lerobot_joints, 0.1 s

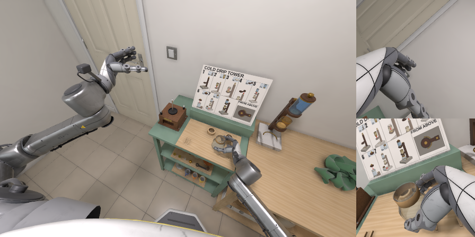R joints -4 28 -35 105 -22 -30 118, 563 -162 88, 47 71 -53, 83 -55 0, 65, tips 12 8 134, 26 89 136, 7 90 136, -11 46 60. L joints 14 63 -21 139 -14 -45 158, 580 244 543, 64 -77 1, -76 -64 -14, 104, tips 9 10 133, 25 -112 135, 7 -113 135, -11 -113 131. Torso joints 833. Base. Camera 131 15 750, 66 11 -75, 17 -99 0
{"right_j1.pos": -3.7, "right_j2.pos": 28.1, "right_j3.pos": -34.7, "right_j4.pos": 105.4, "right_j5.pos": -22.1, "right_j6.pos": -29.5, "right_j7.pos": 117.7, "right_grip.pos": 63, "right_thumb_x.pos": 11.7, "right_thumb_y.pos": 8.4, "right_thumb_z.pos": 134.2, "right_index_x.pos": 26.0, "right_index_y.pos": 89.0, "right_index_z.pos": 135.6, "right_middle_x.pos": 7.0, "right_middle_y.pos": 90.0, "right_middle_z.pos": 135.5, "right_ring_x.pos": -10.7, "right_ring_y.pos": 46.3, "right_ring_z.pos": 60.4, "left_j1.pos": 14.5, "left_j2.pos": 63.2, "left_j3.pos": -21.2, "left_j4.pos": 138.6, "left_j5.pos": -13.9, "left_j6.pos": -45.0, "left_j7.pos": 157.8, "left_grip.pos": 100, "left_thumb_x.pos": 8.8, "left_thumb_y.pos": 9.9, "left_thumb_z.pos": 133.1, "left_index_x.pos": 24.9, "left_index_y.pos": -112.5, "left_index_z.pos": 134.8, "left_middle_x.pos": 6.5, "left_middle_y.pos": -112.6, "left_middle_z.pos": 135.3, "left_ring_x.pos": -11.4, "left_ring_y.pos": -113.2, "left_ring_z.pos": 131.3, "t1.pos": 833.0, "forward.pos": 0.0, "left.pos": 0.0, "turn_left.pos": 0.0}

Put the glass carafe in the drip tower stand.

{"right_j1.pos": -6.6, "right_j2.pos": 28.0, "right_j3.pos": -29.9, "right_j4.pos": 108.3, "right_j5.pos": -24.7, "right_j6.pos": -34.0, "right_j7.pos": 120.8, "right_grip.pos": 48, "right_thumb_x.pos": 11.7, "right_thumb_y.pos": 23.9, "right_thumb_z.pos": 133.4, "right_index_x.pos": 25.2, "right_index_y.pos": 81.6, "right_index_z.pos": 135.2, "right_middle_x.pos": 6.8, "right_middle_y.pos": 81.1, "right_middle_z.pos": 134.3, "right_ring_x.pos": -10.7, "right_ring_y.pos": 46.2, "right_ring_z.pos": 60.5, "left_j1.pos": 14.6, "left_j2.pos": 63.3, "left_j3.pos": -21.3, "left_j4.pos": 138.6, "left_j5.pos": -13.7, "left_j6.pos": -45.1, "left_j7.pos": 157.8, "left_grip.pos": 100, "left_thumb_x.pos": 8.8, "left_thumb_y.pos": 9.9, "left_thumb_z.pos": 133.1, "left_index_x.pos": 24.9, "left_index_y.pos": -112.5, "left_index_z.pos": 134.8, "left_middle_x.pos": 6.5, "left_middle_y.pos": -112.6, "left_middle_z.pos": 135.3, "left_ring_x.pos": -11.4, "left_ring_y.pos": -113.2, "left_ring_z.pos": 131.3, "t1.pos": 832.3, "forward.pos": -0.1, "left.pos": 0.0, "turn_left.pos": 0.0}
